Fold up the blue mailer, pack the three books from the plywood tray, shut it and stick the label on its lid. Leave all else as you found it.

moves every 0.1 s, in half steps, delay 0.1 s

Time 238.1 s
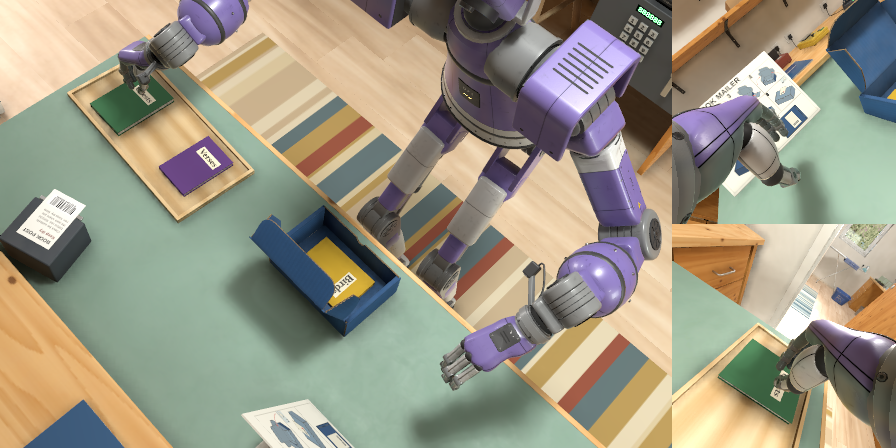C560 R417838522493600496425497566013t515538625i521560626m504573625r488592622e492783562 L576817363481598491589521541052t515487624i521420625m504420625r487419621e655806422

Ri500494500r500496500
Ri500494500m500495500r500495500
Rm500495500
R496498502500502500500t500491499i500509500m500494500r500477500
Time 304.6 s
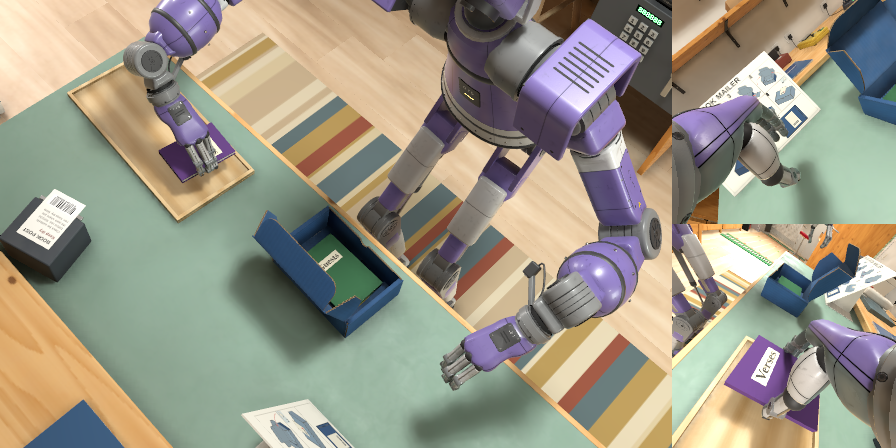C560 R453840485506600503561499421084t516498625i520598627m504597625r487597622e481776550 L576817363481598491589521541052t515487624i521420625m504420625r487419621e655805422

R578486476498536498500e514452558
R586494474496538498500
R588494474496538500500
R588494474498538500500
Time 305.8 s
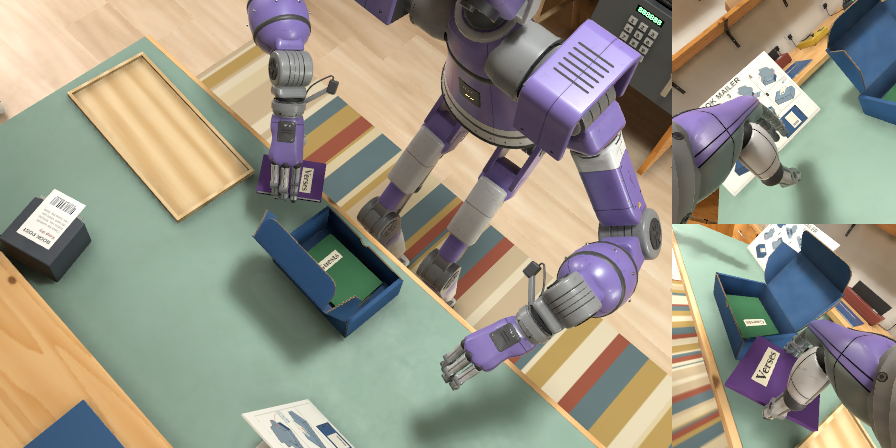C560 R503835465505600494486495401084t515498625i520598627m504597625r487597622e487770565 L576817363481598491589521541052t515487624i521420625m504420625r487419621e655806422

R548494432496540500500
R548496436498540502500
R552494434498540502500
R550492434498538500500
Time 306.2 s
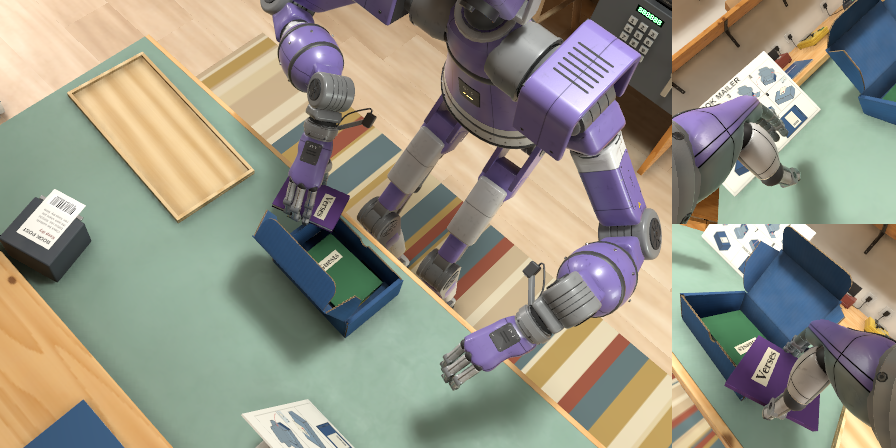C560 R513833451502600491457493410084t515498625i521598627m504597625r487597622e497798551 L576817363481598491589521541052t515487624i521420625m504420625r487419621e655806422

R550494434498538500500e569580386
R550496434500538502500
R548494436500536502500
R534494456498524500500
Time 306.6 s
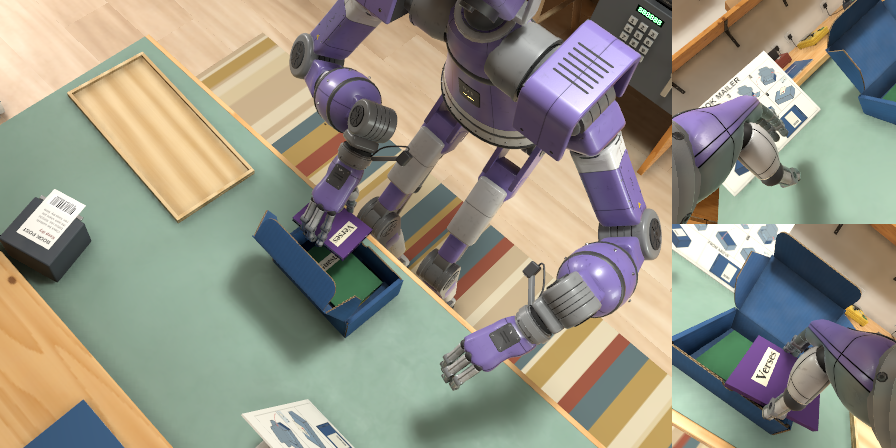C560 R523832437499599489433492426084t515498625i521598627m504597625r487597622e512816527 L576817363481598491589521541052t515487624i521420625m504420625r487419621e655806422

R514498482
hold
hold
R498514470
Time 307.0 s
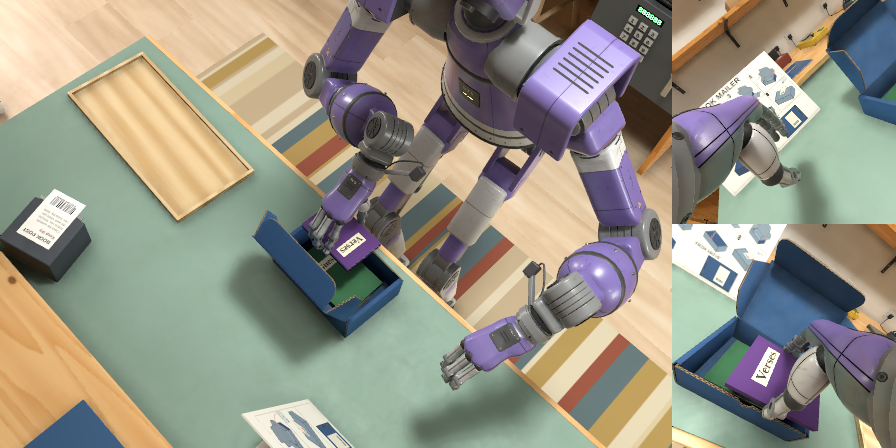C560 R526832433499599488428491431084t515498625i521598627m504597625r487597622e519819518 L576817363481598491589521541052t515487624i521420625m504420625r487419621e655806422

R496530444
R496538446
R496542464
R498548484e500500504
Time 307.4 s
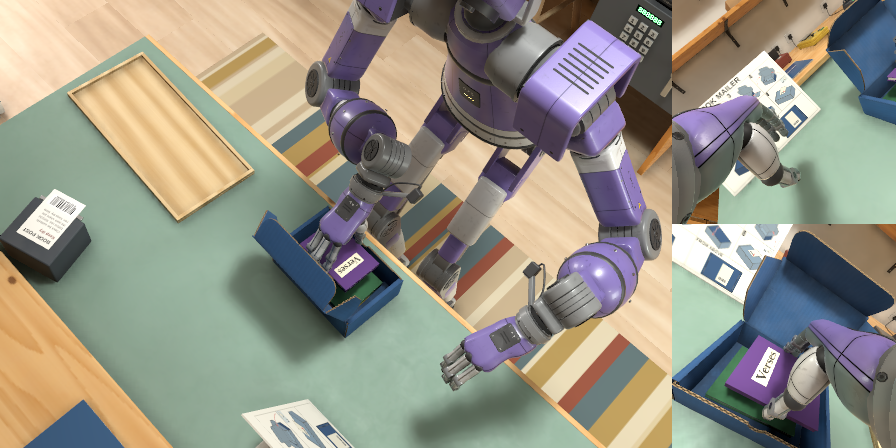C560 R525838423499599489428491431084t515498625i521598627m504597625r487597622e520820513 L576817363481598491589521541052t515487624i521420625m504420625r487419621e655806422

R500550496e500500514
R500544500e502500514
R500534502
R500516502
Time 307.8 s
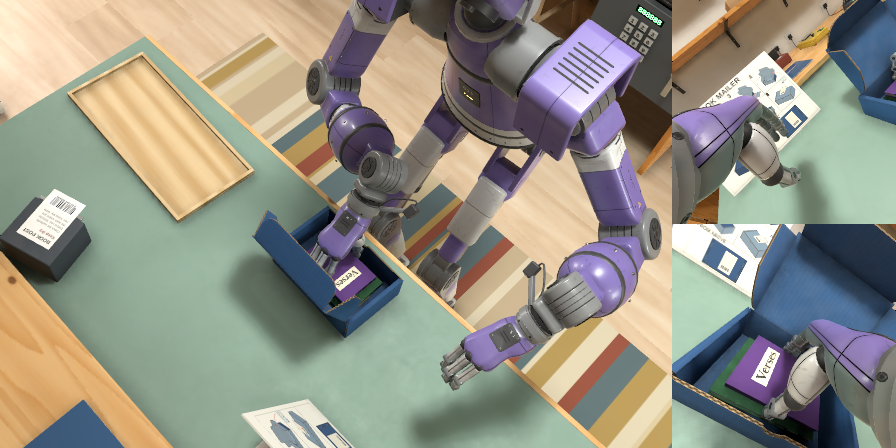C560 R525848422499599489428491431084t515498625i521598627m504597625r487597622e521820515 L576817363481598491589521541052t515487624i521420625m504420625r487419621e655806422

R500506500500500500500
hold
hold
Rt499530499i500487502m501490500r501496500
Rt500510501i500496501m500497500r500499500
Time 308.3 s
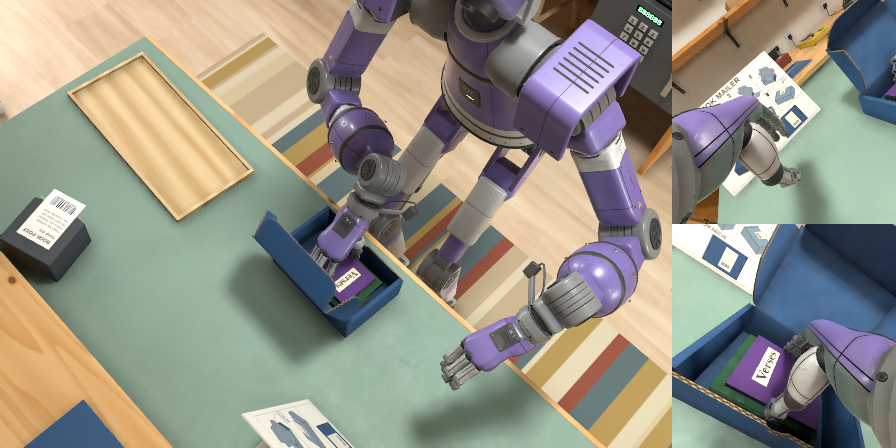C560 R525849422499599489428491431085t515498625i521598626m504597625r487597622e521820516 L576817363481598491589521541052t515487624i521420625m504420625r487419621e655806422

Rt500499500i500501500m500501500r500501500
Rt500499500i500502500m500502500
Rr500501500
hold
hold
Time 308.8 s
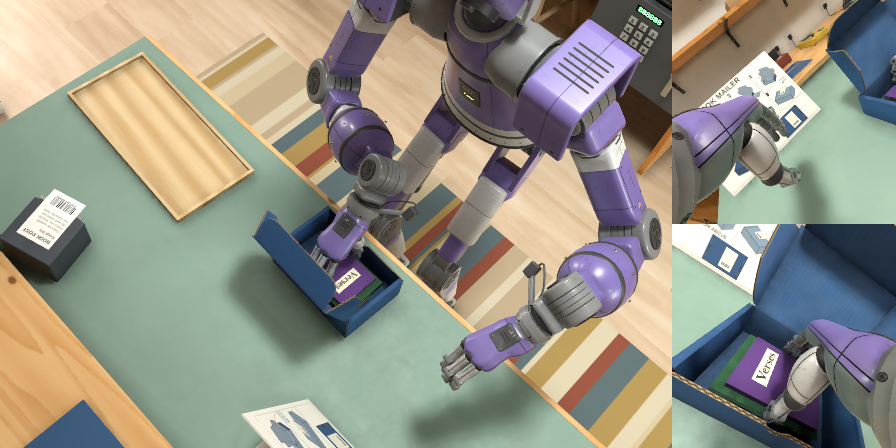C560 R525849422499599489428491431088t515496624i521599626m504599625r487598622e521820515 L576817363481598491589521541052t515487624i521420625m504420625r487419621e655806422

R500474500
R500448502
R502436506r500501500
R502440518t500498500i500503499m500502500r500502500e490496490
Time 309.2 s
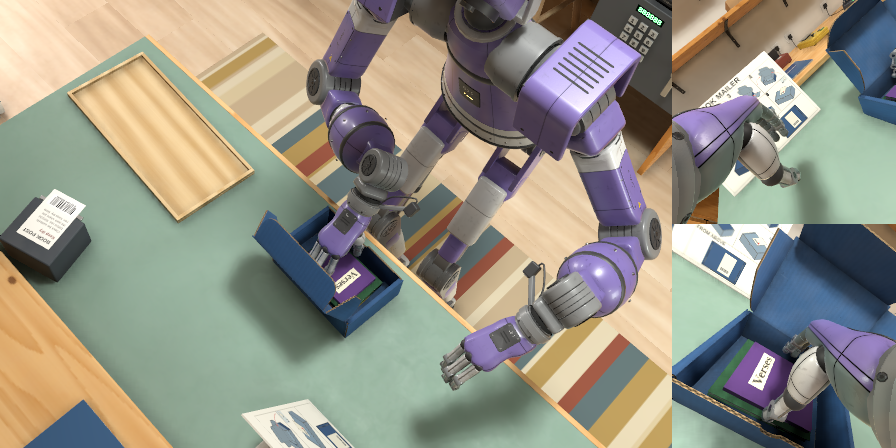C560 R525844422499599489428491431088t515496624i521598627m504599625r487599622e521820514 L576817363481598491589521541052t515487624i521420625m504420625r487419621e655806422

R502448542t500497500r500502500e486496514
R504460562i500502499
R504476548r500501500
hold
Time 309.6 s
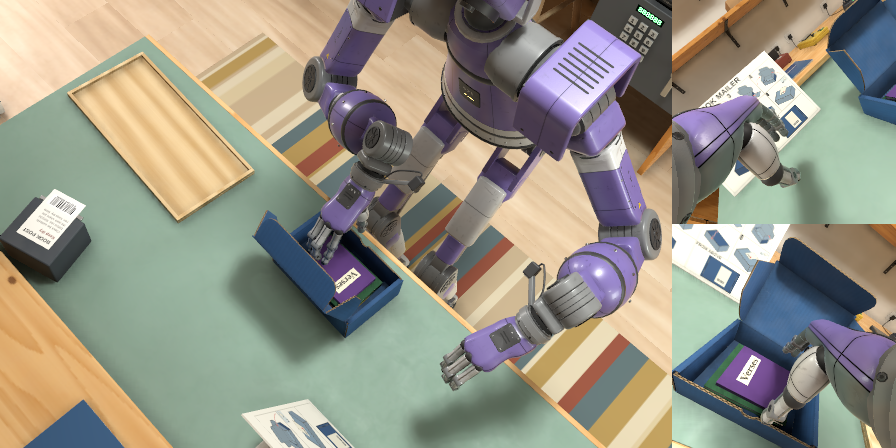C560 R526833431499599488428491431091t515493624i520598627m504601625r487601622e519819517 L576817363481598491589521541052t515487624i521420625m504420625r487419621e655806422

R500500502i501504499
hold
B499500500
Ri500503499 B491504497
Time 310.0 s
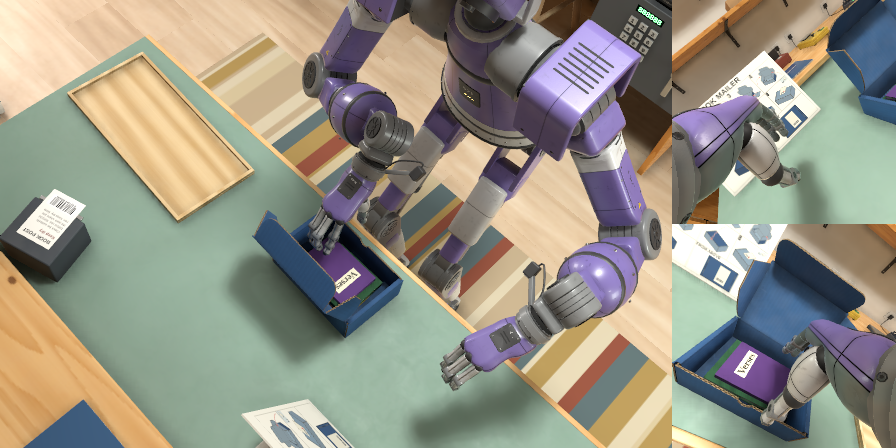C560 R526832433499599489428491431091t515493624i521597627m504601625r487601622e519819519 L576817363481598491589521541052t515487624i521420625m504420625r487419621e655806422

B478509493
B464515488
B455519486
B454520485
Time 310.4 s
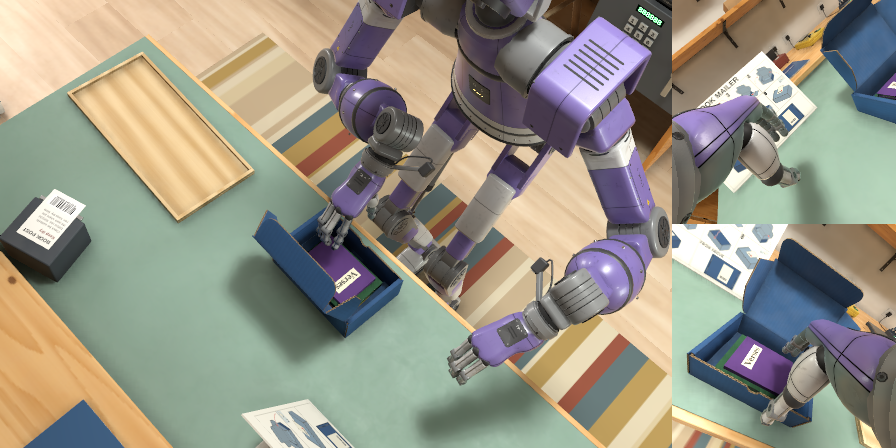C560 R533832437499599489427491432091t515493624i521597627m504601625r487601622e527819523 L581817367481598491589521540052t515487624i521420625m504420625r487419621e662806424

B460517487
B473511491
hold
hold
